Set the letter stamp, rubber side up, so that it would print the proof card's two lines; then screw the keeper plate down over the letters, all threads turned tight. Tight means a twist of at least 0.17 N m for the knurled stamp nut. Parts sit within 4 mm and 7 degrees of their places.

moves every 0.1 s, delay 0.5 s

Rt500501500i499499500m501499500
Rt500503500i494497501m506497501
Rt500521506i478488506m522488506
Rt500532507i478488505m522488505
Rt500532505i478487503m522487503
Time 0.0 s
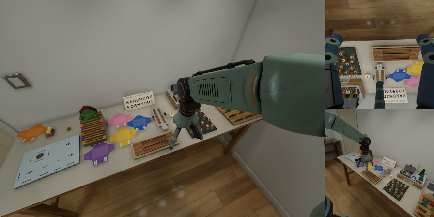C545 R525619328500600499402500518142t500418647i571541647m429541647e549514255 E511544

Rt500536499i478487501m522487501
Rt500538492i479487499m521487499
Rt500538487i481489497m519489497
Rt500535481i487492496m513492496
Rt500531476i491495496m509495496
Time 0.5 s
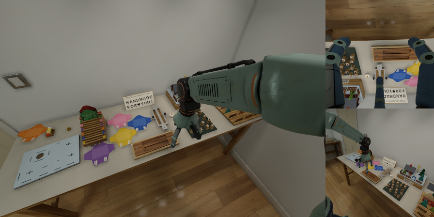C545 R525619328500600499402500518101t500443653i551530652m449530652e549514255 E511544

Rt500526476i494497497m506497497
Rt500520478
Rt500515482
Rt500508485
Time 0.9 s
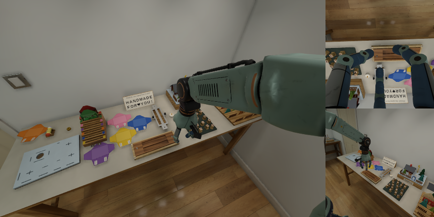C545 R525619328500600499402500518033t500489644i527516650m473516650e549514255 E511544

Rt500504490 B502501504
Rt500500494 B508504514
Rt500499496 B517508528
Rt500499497 B525513542
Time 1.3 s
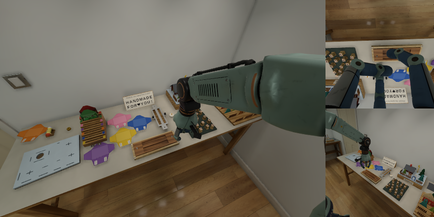C545 R525619328500600499402500518030t500523615i520512647m480512647e549514255 E511544

Rt500500498 B531517554
B536520563
B540522569
B542523572
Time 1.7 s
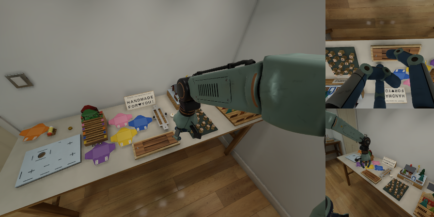C545 R525618328500600500402500518033t500528602i520512647m480512647e548514257 E511544

Rt500500501 B543524574
B541523571
Rt500500502 B537521566
B532518558
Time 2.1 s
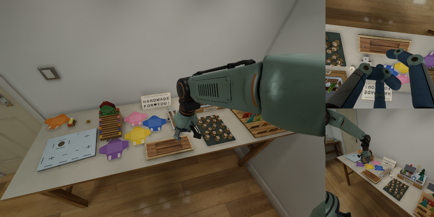C545 R525619328500600499402500518033t500528599i520512647m480512647e547514258 E511544

Rt500500502 B527515548
B520511535
B513506522
hold
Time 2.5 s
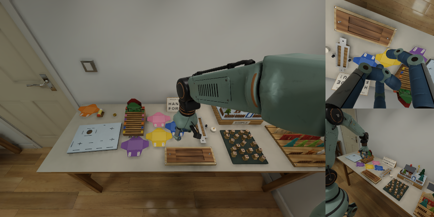C545 R525619328500600499402500518033t500528600i520512647m480512647e548514256 E511544

hold
hold
hold
hold
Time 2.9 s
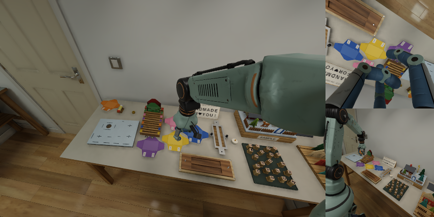C545 R525619328500600499402501518033t500528602i520512647m480512647e549514255 E511544

hold
hold
R502499499500501500500
R511495499500508500500
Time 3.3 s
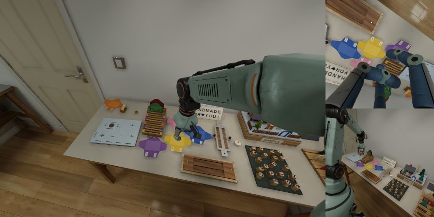C545 R525619328500600499402500518033t500528603i520512647m480512647e549514255 E511544

R524490498500516500500
R539490497500522500500
R551493496500526500500
R558497495500528500500
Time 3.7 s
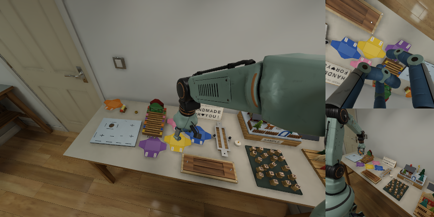C545 R525619328500600499402500519033t500528603i520512647m480512647e549514255 E511544

R562498495500529499500
R563499495500529499500
R563499495500528499500
R563499495500528499500
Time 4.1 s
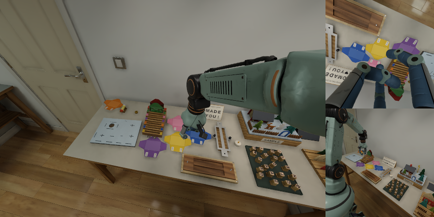C545 R538615327500600499410500543033t500528603i520512647m480512647e554512250 E511544

R564500495500528499500
R563501495500528499500
R563502495500528499500
R563504496500528499500
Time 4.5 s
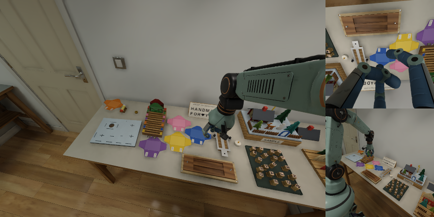C545 R564614325499600500436500577033t500528603i520512647m480512647e559511247 E511544

R563508495499528499500
R561515495499528499500
R559523496500527499500
R552534497500525499500
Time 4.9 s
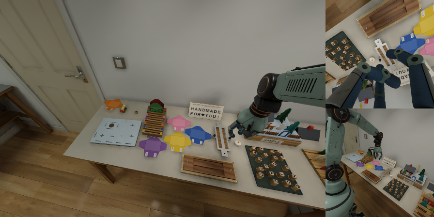C545 R592614322499600500473500596033t500528603i520512647m480512647e565513250 E511544

R545543497500522499500
R534552499500517499500
R523556499501513499500
R513554500501509499500
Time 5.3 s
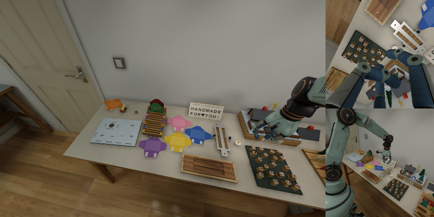C545 R618619320499600500515500599033t500528603i520512647m480512647e576518257 E511544

R507548500500506499500
R503536500500503499500
R500525501
R499513500
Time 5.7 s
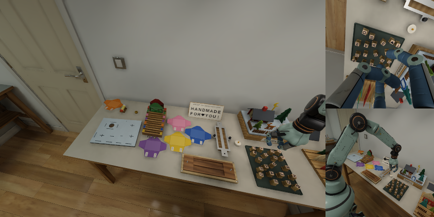C545 R636638319499600500544501590033t500528603i520512647m480512647e589528267 E511544

hold
R500500500
hold
R500502501t500500499
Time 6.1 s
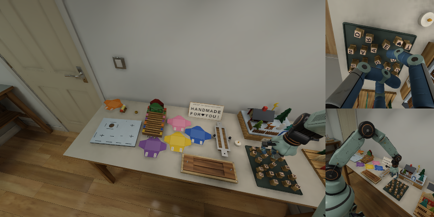C545 R639657319500600500551500586033t500528603i520512647m480512647e594535273 E511544

R501512504t500501500
R502523506500499500500
R502527507
R502526507500499500500
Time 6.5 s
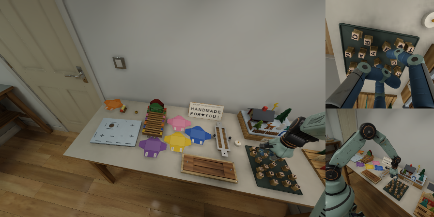C545 R639659319500600500551500586033t500528603i520512647m480512647e595535273 E511544

R501520504t500499499
R500513502
R500507500
R500504500t500500501
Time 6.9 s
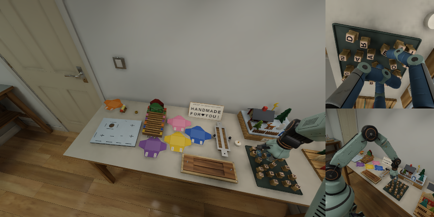C545 R640667321500600500550500587034t500529603i520512647m480512647e598541277 E511544

hold
hold
hold
Rt500500499
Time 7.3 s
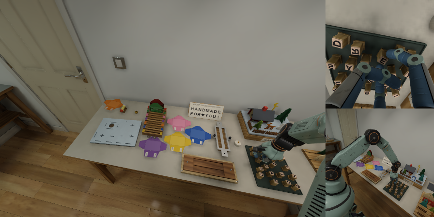C545 R640673322500600500550500587033t500528602i520512647m480512647e600545280 E511544

Ri498498501m502498501
hold
Ri498498500m502498500
Rt500500501i496498500m504498500
Ri496498499m504498499
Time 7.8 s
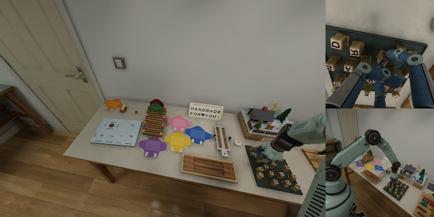C545 R640674322500600500550500587033t500528602i520512647m480512647e600545280 E511544

Ri496498499m504498499
Rt500500499i496498499m504498499
Ri495498499m505498499
hold
Rt500500501i493499498m507499498
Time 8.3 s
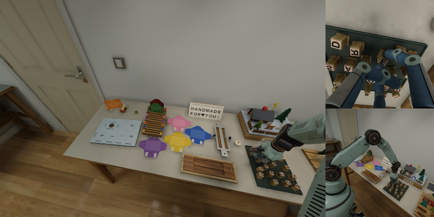C545 R640674322500600500550500587028t500528602i517509647m483509647e600545280 E511544

Ri493500498
Ri493501498m507501498
hold
R500498500
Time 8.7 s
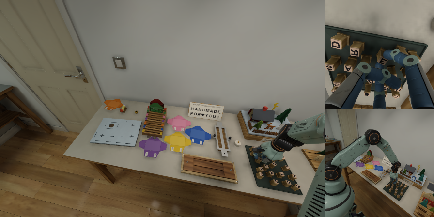C545 R640674322500600500550500587025t500528602i515508648m485508648e600545280 E511544

R500487500
R497474500500498500500
R485466499500487500500
R469466499500474500500
R453476500500467500500
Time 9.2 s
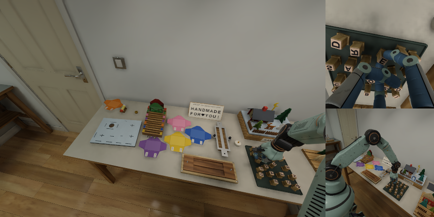C545 R640673322500600500550500587026t500528603i515508648m485509648e600545280 E511544

R442488501500464500500
R437495501499462500500
R437498500499464500500
R436499500500465500500
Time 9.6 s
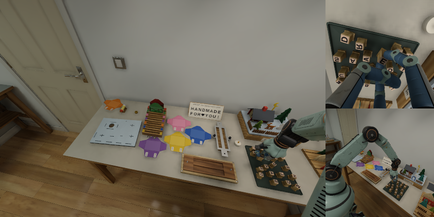C545 R635662322500600500537500593026t500528603i515509648m485509648e592536275 E511544

R436500500500464500500
R436500500500464500500
R437500500499465501500
R437501500499464501500
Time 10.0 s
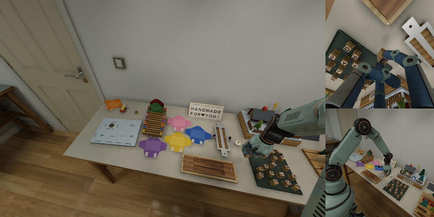C545 R611657322501600500484500599026t500528603i515509648m485509648e579527272 E511544

R438503501500463500500
R445505500500465500500
R455507500499469501500
R473511500500479501500
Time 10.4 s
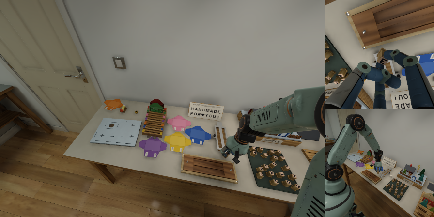C545 R583657322502600501435500576026t500528603i515509648m485509648e566523271 E511544

R489514501500489501500
R498510500
hold
hold
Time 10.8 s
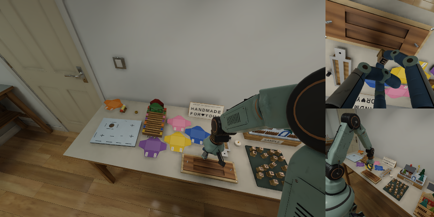C545 R558658322502600501405502532026t500528603i515509648m485509648e556524272 E511544

hold
R498505500500500499500
R496510500500500498500
R497511500499500498500
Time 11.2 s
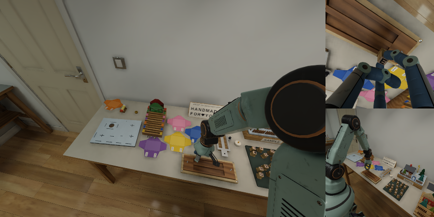C545 R552662322501600500402501517026t500528603i515509648m485509648e555526275 E511544

R499508500
R500506500
R500505500
R500505500
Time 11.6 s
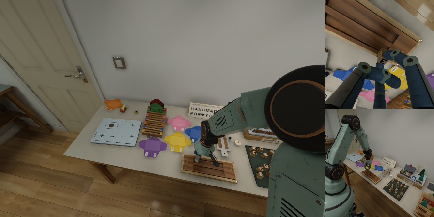C545 R552664322502600500402502518026t500528603i515509648m485509648e554527277 E511544

R499505500
R499505500
R499504500
R499502500
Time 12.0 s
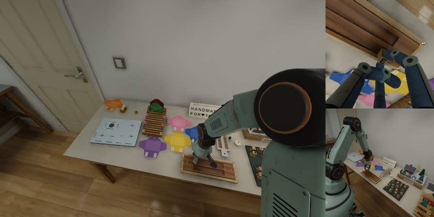C545 R551667322503600499402503517026t500528603i515509648m485509648e554529279 E511544

hold
R499500500
hold
hold
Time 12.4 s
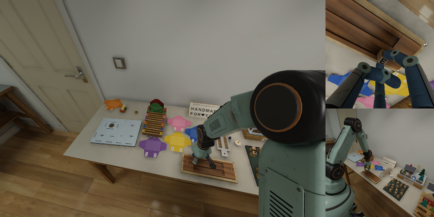C545 R551669322503600500402503518026t500528603i515509648m485509648e553530281 E511544

hold
Ri503501500m497501500
hold
Ri502502500m498502500
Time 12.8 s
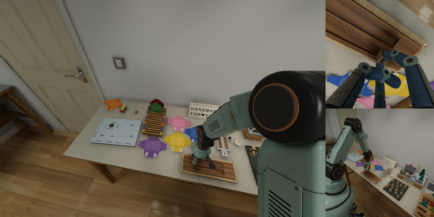C545 R551670322503600500402503518026t500528603i515509648m485509648e553530281 E511544

Rt500500499i503502500m497502500
Rm498501500
Ri502501499m498501499
hold
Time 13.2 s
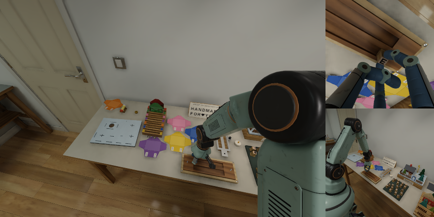C545 R551670322503600500402503518028t500528603i517509648m483510648e553530281 E511544

Rt500500501
hold
hold
Rt500500499
hold
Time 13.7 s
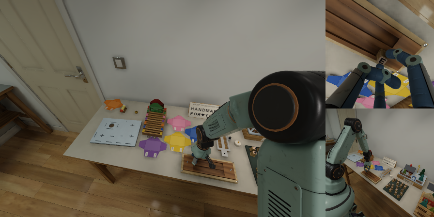C545 R551670322503600500402503518032t500528602i519511647m481511647e553530281 E511544

R501498500
R504489500500501500500t500500501
R511480499500503500500t500500501
R529481497500508500500
R547489496500512500500
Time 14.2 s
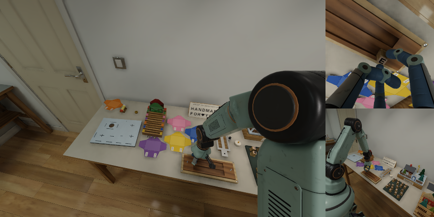C545 R551670322503600500402503518033t500528602i519511647m480512647e553530281 E511544

R558494496501514500500t500500499
R562496496501515500500
R562498496500515500500
R563499496500515500500t500500501
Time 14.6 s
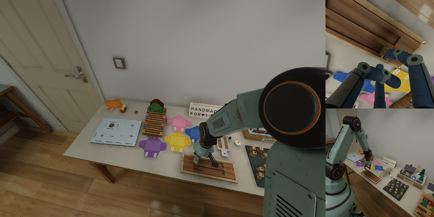C545 R557663322503600500403503523033t500528603i519511647m480512647e557526276 E511544

R564500496500515500500t500500501
R563500496500515500500
R562500496500515499500
R562500496500515499500t500500499
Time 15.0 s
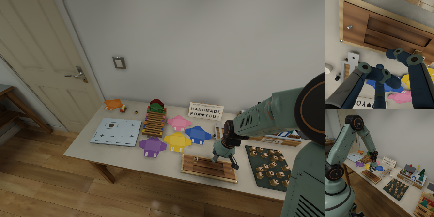C545 R583661320502600500410502544033t500528602i519511647m480512647e568526274 E511544

R562501496500515500500
R563502496500515500500
R562503496500514500500t500500501
R561504496500514499500t500500501
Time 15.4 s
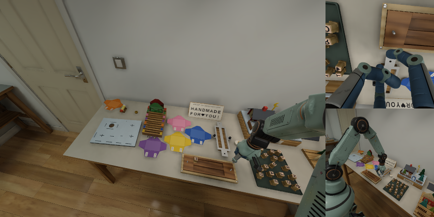C545 R610661318501600500422501563033t500528603i519511647m480512647e581529273 E511544

R553506496500514499500
R545509497500512500500
R529513498500508500500t500500499
R514515499501504499500
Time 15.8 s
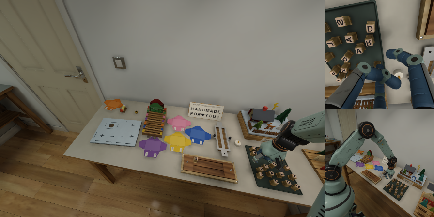C545 R637662316500600500438500579033t500529602i519511647m480512647e595536273 E511544

R504509500
Rt500500501
Rt500500501
hold
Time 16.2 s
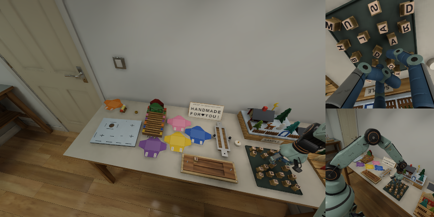C545 R656666315499600500453500588033t500529602i519511647m480512647e606545274 E511544

R500501500
R499505500t500500499
R499509499499501500500
R499511499
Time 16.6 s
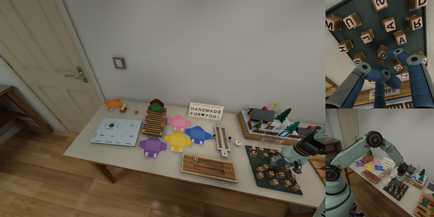C545 R658668315500600501454500589033t500529603i519511647m480512647e607546274 E511544

R500510500500500500500
R500508500t500500501
R500505500
hold
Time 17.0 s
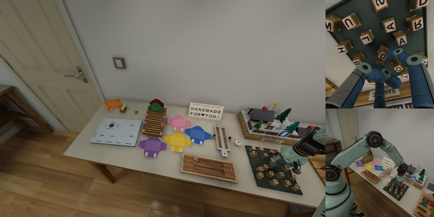C545 R657670314500600500454500589033t500529602i519511647m480512647e608547275 E511544

Rt500500499
hold
hold
Rt500500501i498498501m502498501
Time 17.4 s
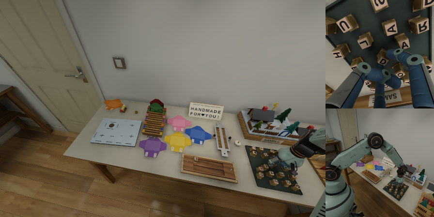C545 R657674314500600500454500589033t500529603i519511647m480512647e609549276 E511544

Rt500500501
Ri497498500m503498500
Ri496498499m504498499
Rt500500499i496498499m505498499
hold
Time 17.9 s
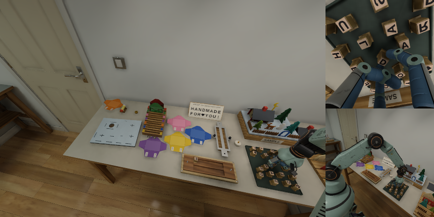C545 R657674314500600500454500589033t500529602i519511647m480511647e609549276 E511544

Ri496498499m504498499
Rt500500501i495499499m505498499
Ri494499499m506498498
Ri493500498m507499498
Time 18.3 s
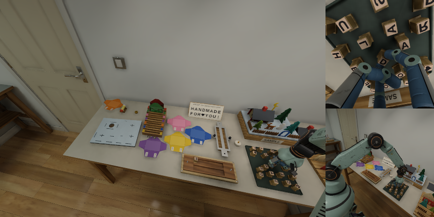C545 R657674314500600500454500589027t500529602i516509647m484509647e609549276 E511544

hold
Rt500500499i493501497m507500497
R500498500
R500487500
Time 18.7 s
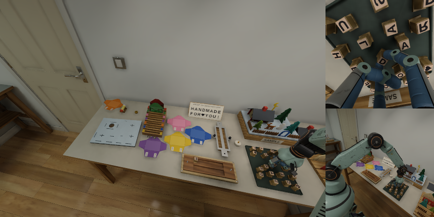C545 R657674314500600500454500589026t500529603i515508648m485508648e609549276 E511544

R497474500500499500500
R484468500500495500500
R467470501500490500500
R451479503499486500500
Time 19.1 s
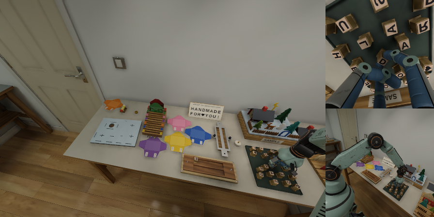C545 R657674314500600500454500589026t500529602i515509647m485508647e609549276 E511544

R441489504499484500500
R438495505500484500500
R437497504500483500500
R437499504499483501500
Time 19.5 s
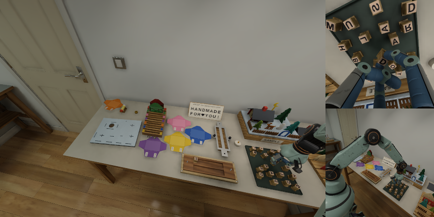C545 R650662315500600500448500585026t500529602i515509647m485508647e601539272 E511544

R437500504499484501500
R436500505499484501500
R437500504500484501500
R437501504500484501500
